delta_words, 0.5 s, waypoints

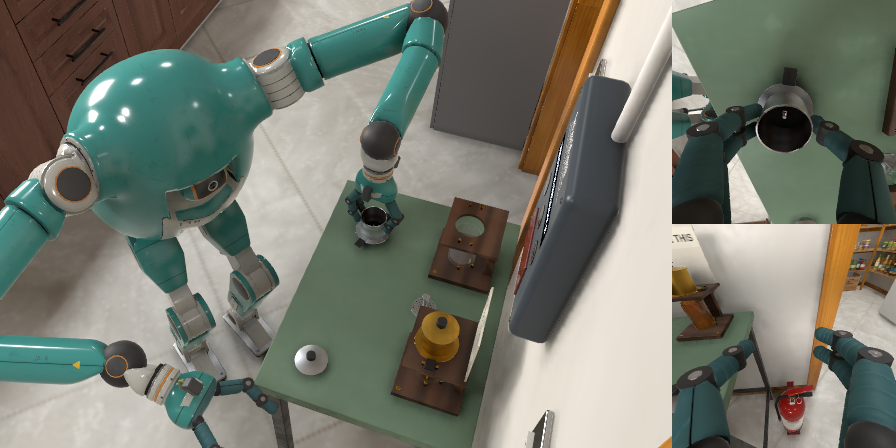R -122 977 360, 89 28 -35, -37 1 -93, 66, tips 0 -42 146, 12 41 146, -12 41 147. L 82 1050 842, 0 100 1, 82 1 -57, 51, tips 0 36 146, 12 -31 147, -12 -32 147. Base. Camera 1098, 0 78 62, 100 0 0

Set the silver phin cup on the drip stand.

R right 0 open 1t500500500i500500500 L right 8 up 28 near 3 ccw 1 close 17t500484496i500511498m500512498 B500500500
